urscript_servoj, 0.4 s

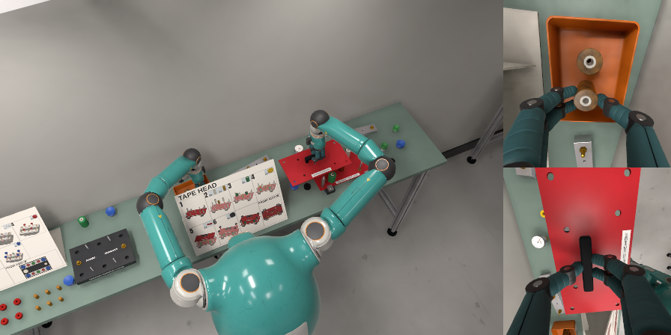R joints 104 98 -87 101 -72 90 24, 416 -432 1063, 0 0 -100, -100 0 0, 9, tips 0 -13 144, 12 12 146, -12 13 146. L joints 106 32 -99 68 -72 72 56, 555 57 920, 1 1 -100, 100 5 1, 25, tips 0 21 146, 12 -22 146, -12 -20 146. Torso joints 476. Base. Camera -518 184 2639, 52 -18 -83, -39 -92 -4
servoj([1.8177, 1.7108, -1.5268, 1.7661, -1.2652, 1.5636, 0.4231]) # right
rq_move(237) # right
set_thumb([0.000, -0.013, 0.144]) # right
set_index([0.012, 0.012, 0.146]) # right
set_middle([-0.012, 0.013, 0.146]) # right
servoj([1.8559, 0.5656, -1.7272, 1.1795, -1.2599, 1.2621, 0.9767]) # left
rq_move(205) # left
set_thumb([0.000, 0.021, 0.146]) # left
set_index([0.012, -0.022, 0.146]) # left
set_middle([-0.012, -0.020, 0.146]) # left
set_torso([0.476])
set_base([0.000, 0.000, 0.0000])

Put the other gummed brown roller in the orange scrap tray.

servoj([1.8195, 1.7094, -1.5257, 1.7637, -1.2636, 1.5688, 0.4232]) # right
rq_move(255) # right
set_thumb([0.000, 0.025, 0.118]) # right
set_index([0.012, -0.022, 0.125]) # right
set_middle([-0.012, -0.020, 0.127]) # right
servoj([1.8411, 0.5605, -1.7322, 1.1766, -1.2687, 1.2470, 0.9772]) # left
rq_move(235) # left
set_thumb([0.000, 0.005, 0.140]) # left
set_index([0.012, -0.007, 0.142]) # left
set_middle([-0.012, -0.009, 0.142]) # left
